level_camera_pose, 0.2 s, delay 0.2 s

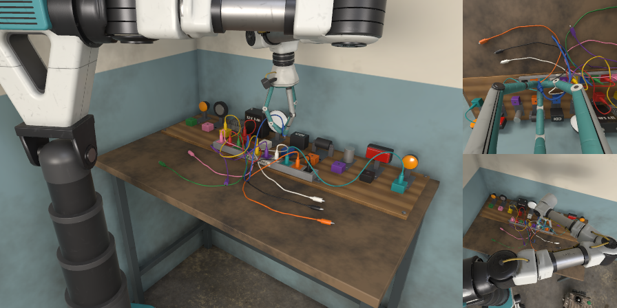R 153 431 996, 6 100 3, -30 -1 95, 6, tips 0 -11 198, 7 5 198, -8 5 198. Base. Camera 608, -1 46 89, 100 1 0
R538608499506600503470499595006t500500500i500500500m500500500 B500500500

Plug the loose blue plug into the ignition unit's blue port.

R544610527503596527483474595027t500523491i473483486m527483486
